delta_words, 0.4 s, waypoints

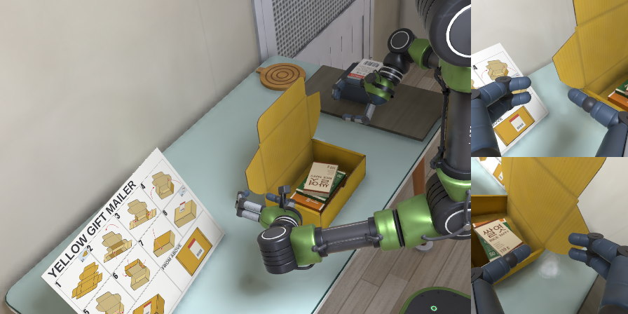R 149 917 1224, -91 40 -4, -25 -49 83, 49, tips 0 -33 132, 12 33 133, -12 33 133. L -86 921 926, -47 15 87, 83 42 38, 47, tips 0 33 129, 12 -32 131, -12 -32 131. Base. Camera 1114, -9 65 76, 99 14 0

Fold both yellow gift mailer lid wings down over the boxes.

R left 12 down 4 away 67 tipnear 25 cw 17 tipleft 9 close 1t500499498i500500498m500499498 L left 29 away 73 tipaway 10 cw 1 tipright 30 open 1t500500500i500500500m500500500 B500500500
